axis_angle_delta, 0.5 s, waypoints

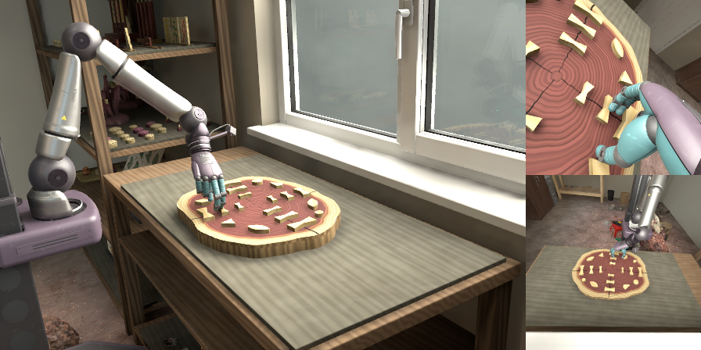R 434 -175 72, -4 3 -100, -12 -99 -2, 54, tips 15 11 124, 23 79 124, 7 82 125, -10 40 66, -22 39 59. Base. Camera -97 -1412 582, 46 83 -31, 86 -50 -6

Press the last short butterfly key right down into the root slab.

position: -0.1 0.3 0.4; rotation: 0.92 0.38 0.08 2.6; gripper: 9.3; thumb: 0.0 -1.7 0.0; index: 0.3 2.8 0.0; middle: 0.0 1.7 0.0; ring: 0.0 0.0 0.0; little: 0.1 0.0 0.0
base: 0.0 0.0 0.1
